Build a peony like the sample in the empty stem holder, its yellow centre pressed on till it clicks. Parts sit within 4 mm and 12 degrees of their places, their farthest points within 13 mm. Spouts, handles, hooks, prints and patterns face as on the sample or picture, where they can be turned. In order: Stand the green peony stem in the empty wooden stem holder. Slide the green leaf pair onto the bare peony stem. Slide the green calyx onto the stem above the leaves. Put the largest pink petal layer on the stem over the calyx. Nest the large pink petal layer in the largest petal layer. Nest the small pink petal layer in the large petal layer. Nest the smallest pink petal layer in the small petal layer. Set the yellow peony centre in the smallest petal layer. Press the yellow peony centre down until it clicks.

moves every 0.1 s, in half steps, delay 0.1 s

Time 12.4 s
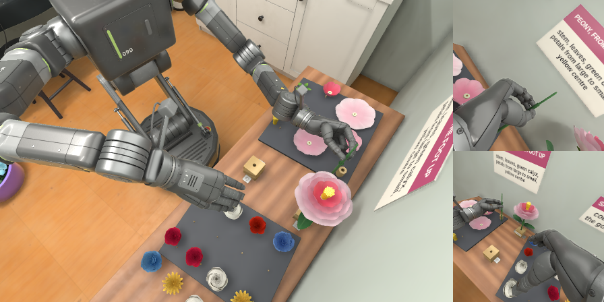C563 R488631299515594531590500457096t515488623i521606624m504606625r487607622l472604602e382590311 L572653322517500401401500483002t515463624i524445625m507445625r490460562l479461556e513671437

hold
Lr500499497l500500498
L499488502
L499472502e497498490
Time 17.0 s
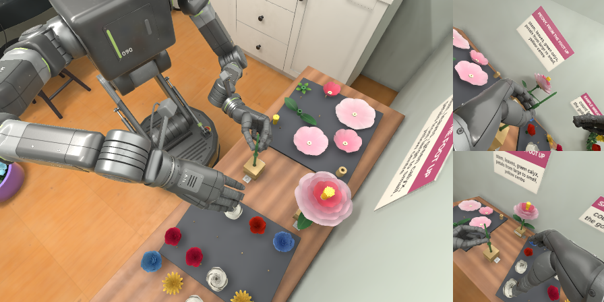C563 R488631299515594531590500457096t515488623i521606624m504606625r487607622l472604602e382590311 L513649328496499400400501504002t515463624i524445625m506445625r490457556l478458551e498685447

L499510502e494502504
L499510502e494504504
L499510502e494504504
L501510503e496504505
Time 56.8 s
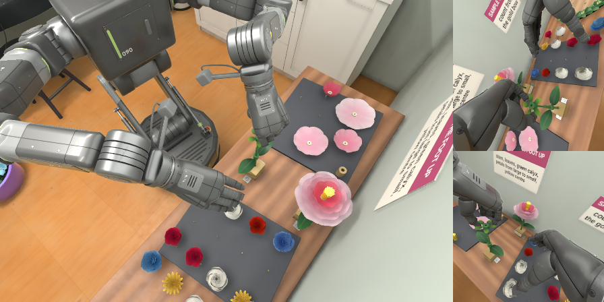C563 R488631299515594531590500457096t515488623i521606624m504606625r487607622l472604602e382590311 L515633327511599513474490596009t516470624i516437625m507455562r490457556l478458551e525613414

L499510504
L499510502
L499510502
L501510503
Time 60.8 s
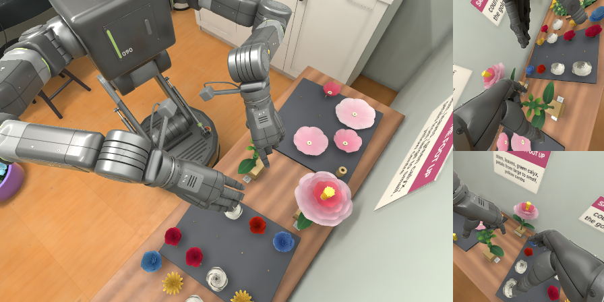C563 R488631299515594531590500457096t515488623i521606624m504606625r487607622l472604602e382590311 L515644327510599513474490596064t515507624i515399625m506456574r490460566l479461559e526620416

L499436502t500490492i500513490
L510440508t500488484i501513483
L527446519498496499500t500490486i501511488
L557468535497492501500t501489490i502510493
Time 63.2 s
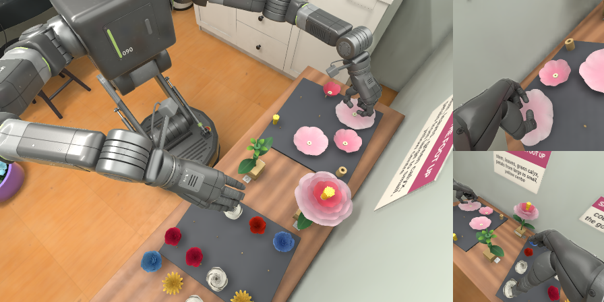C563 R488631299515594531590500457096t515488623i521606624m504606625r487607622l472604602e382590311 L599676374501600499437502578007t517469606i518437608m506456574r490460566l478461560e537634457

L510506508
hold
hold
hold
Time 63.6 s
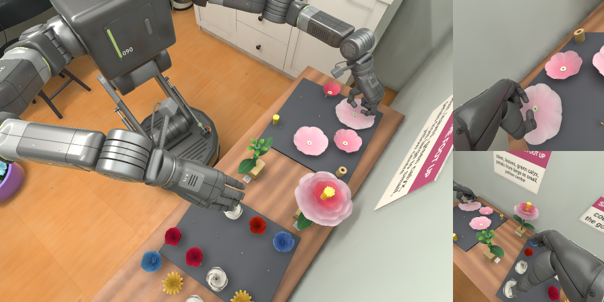C563 R488631299515594531590500457096t515488623i521606624m504606625r487607622l472604602e382590311 L603678376502600498436503577007t517469606i518437608m506456574r490460566l478461560e537635457

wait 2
L496494500
hold
L496494499
L496496499
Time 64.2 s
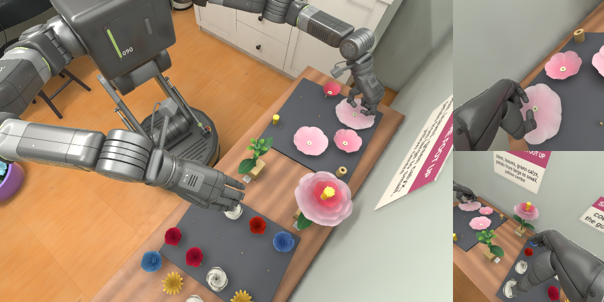C563 R488631299515594531590500457096t515488623i521606624m504606625r487607622l472604602e382590311 L603678377502600498436503577007t517469606i518437608m506456574r490460566l478461560e537635457

hold
hold
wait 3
L497508501
L497518501
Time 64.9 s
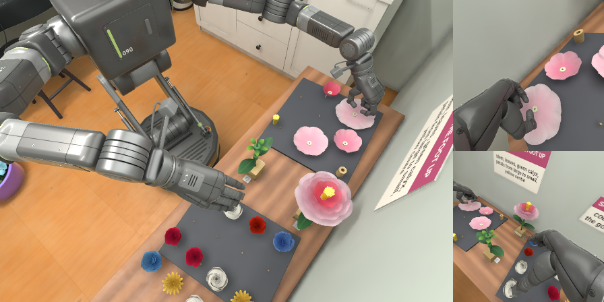C563 R488631299515594531590500457096t515488623i521606624m504606625r487607622l472604602e382590311 L603678376502600498436503577007t517469606i518437608m506456574r490460566l478461560e537635457

L498526499
L498524499500498500500
L498520499
L497516501
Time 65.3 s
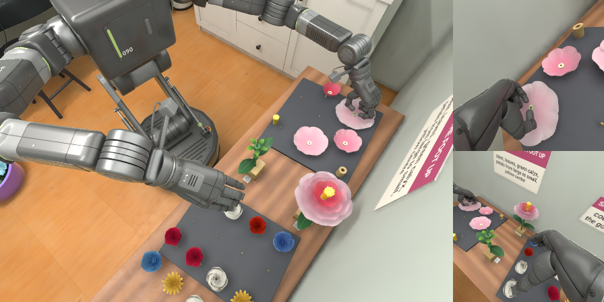C563 R488631299515594531590500457096t515488623i521606624m504606625r487607622l472604602e382590311 L603683376502600498435503576007t517469606i518437608m506456574r490460566l478461560e537637456

hold
L497502501
hold
hold
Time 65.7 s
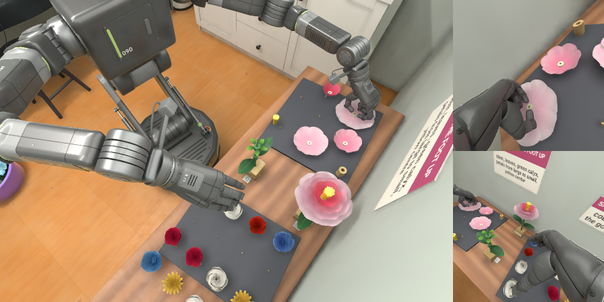C563 R488631299515594531590500457096t515488623i521606624m504606625r487607622l472604602e382590311 L603684376502600498435503576007t517469606i518437608m506456574r490460566l478461560e536637456

Lt500498500i500502500
Lt500496500i500505500
hold
Lt500497501i500504501
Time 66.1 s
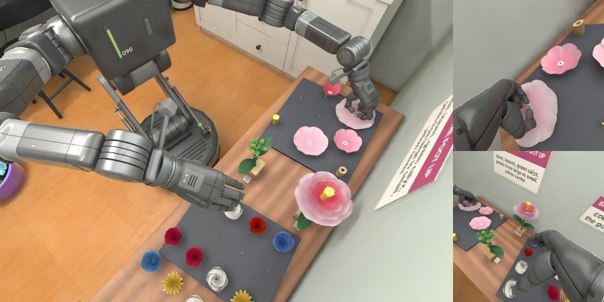C563 R488631299515594531590500457096t515488623i521606624m504606625r487607622l472604602e382590311 L603685376502600498435503576003t517466606i518440607m506457574r490460566l478461560e536638456

Lt500503500
Lt500500499i500502499m500500499r500500499l501500499
Lm500500497r500500497l501500497
Lt500497499i500503498
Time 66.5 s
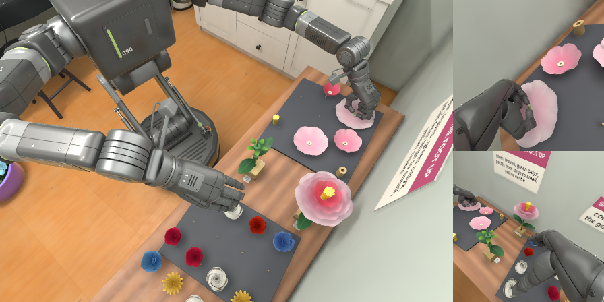C563 R488631299515594531590500457096t515488623i521606624m504606625r487607622l472604602e382590311 L603685376502600498435503576002t517467606i518442608m506457574r490460566l479461559e536638456

Lm500500497r500500497l500500497
Lm500500497r500500497l500500497
Lm500500497r500500497
Lm500500497l500499498
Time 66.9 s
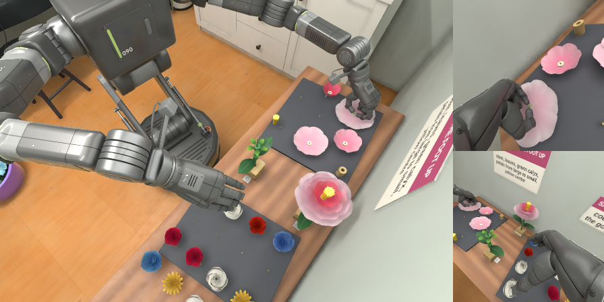C563 R488631299515594531590500457096t515488623i521606624m504606625r487607622l472604602e382590311 L603685376502600498435503576002t517466606i518442607m506456569r490460562l479461555e536638456

L497496501
L496486500m500499498r500499499l500499499
L496470500
L496454500r500499499
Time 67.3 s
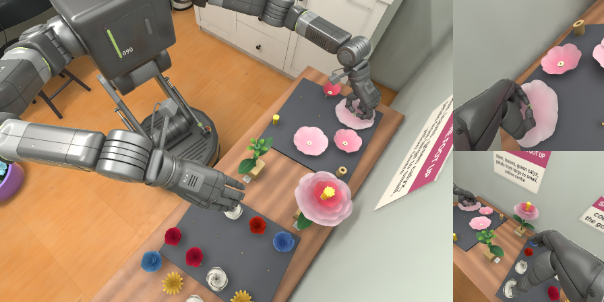C563 R488631299515594531590500457096t515488623i521606624m504606625r487607622l472604602e382590311 L603684376502600498435503576002t517466606i518442608m506456567r490459560l478460554e536637456

L485440494i501504499e507474505
L462432481500502500500
L436428465
L417430454500504500500
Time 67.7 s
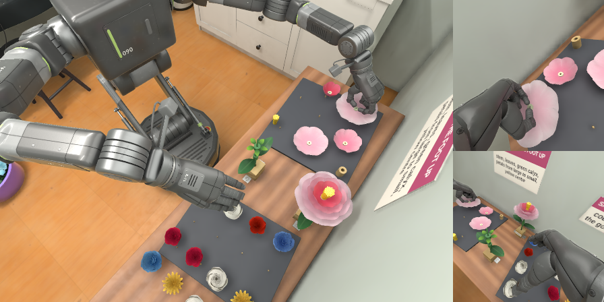C563 R488631299515594531590500457096t515488623i521606624m504606625r487607622l472604602e382590311 L599673374502600498436503576002t517466606i519442608m506455566r490459559l478460553e538633458

L410432451
L409432453500504500500
L408432450
L408434450
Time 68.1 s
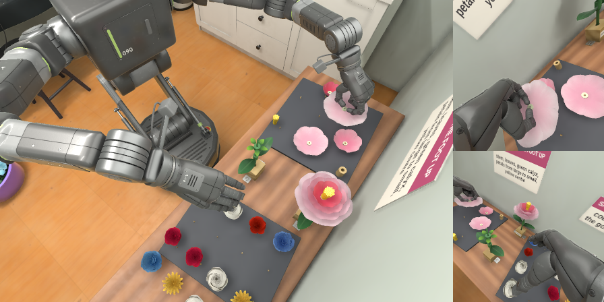C563 R488631299515594531590500457096t515488623i521606624m504606625r487607622l472604602e382590311 L582661365502600498437503578002t517466606i519443608m506455566r490459559l478460553e538631457

L408434450500504500500e502476462
L409434453
L410434451500504500500
L408434450
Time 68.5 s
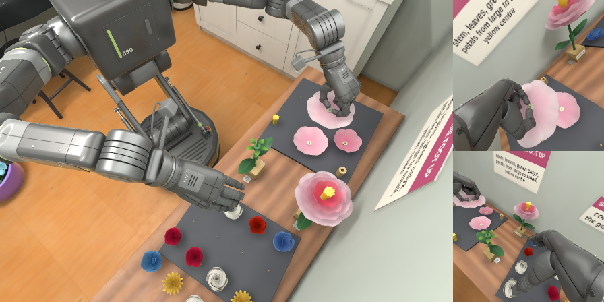C563 R488631299515594531590500457096t515488623i521606624m504606625r487607622l472604602e382590311 L565648355502600498439503579002t517466606i519443608m506455566r490459559l478460553e538627451

L408434450500504500500
L408434450
L408438450499504502500
L406446449e481466433
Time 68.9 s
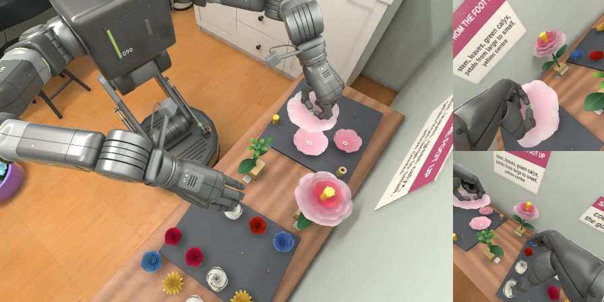C563 R488631299515594531590500457096t515488623i521606624m504606625r487607622l472604602e382590311 L548636346502600498440503580002t517466606i519443608m506455566r490459559l478460553e537622440

L402458448500504500500
L396476446
L396494446500504500500
L402508448
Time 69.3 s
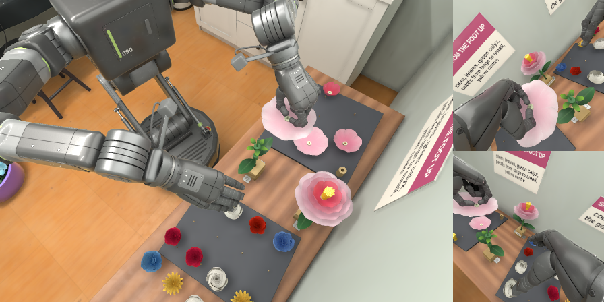C563 R488631299515594531590500457096t515488623i521606624m504606625r487607622l472604602e382590311 L530630335502600498442503581002t517466606i519443608m506455566r490459559l478460553e533617428

L414514455
L437514468500502500500
L460510481
L481504493
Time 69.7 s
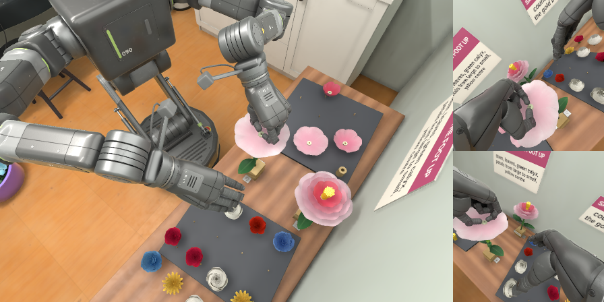C563 R488631298515594531590500457096t515488623i521606624m504606625r487607622l472604602e382590311 L515632327502600498443503582002t517466606i519443608m506455566r490459559l478460553e527617416

hold
hold
L501496503
hold
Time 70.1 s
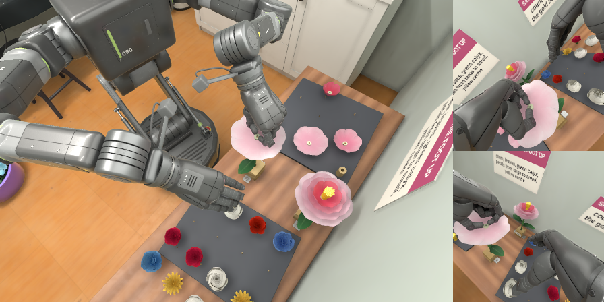C563 R488631299515594531590500457096t515488623i521606624m504606625r487607622l472604602e382590311 L513633326502600498443503582002t517466606i519443608m506455566r490459559l478460553e526618415

hold
hold
hold
hold
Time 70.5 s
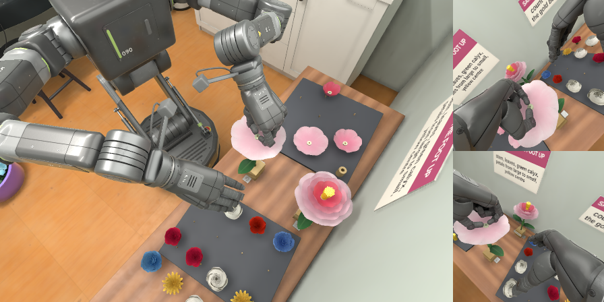C563 R488631299515594531590500457096t515488623i521606624m504606625r487607622l472604602e382590311 L513633326502600498443503582002t517466606i519443608m506455566r490459559l478460553e526618415

hold
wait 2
L500500504
L502500505
hold
